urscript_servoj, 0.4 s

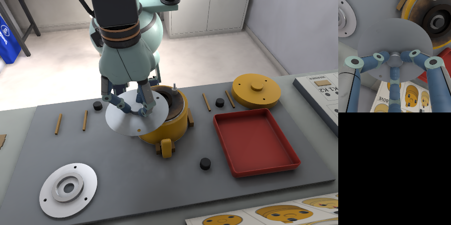R joints -3 32 78 0 62 -91, 566 27 201, 0 0 -100, -7 100 0, 22, tips 0 -19 146, 16 10 146, -17 10 146. Torso joints 273. Base. Camera 881 52 518, -66 9 -74, 16 99 -2
servoj([-0.0465, 0.5577, 1.3609, -0.0065, 1.0813, -1.5941])
rq_move(215)
set_thumb([0.000, -0.019, 0.146])
set_index([0.016, 0.010, 0.146])
set_middle([-0.017, 0.010, 0.146])
set_torso([0.273])
set_base([0.000, 0.000, 0.0000])

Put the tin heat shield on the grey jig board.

servoj([0.0058, 0.7822, 1.1438, -0.0007, 1.0669, -1.6484])
rq_move(241)
set_thumb([0.000, -0.006, 0.140])
set_index([0.001, 0.001, 0.138])
set_middle([-0.001, 0.001, 0.138])
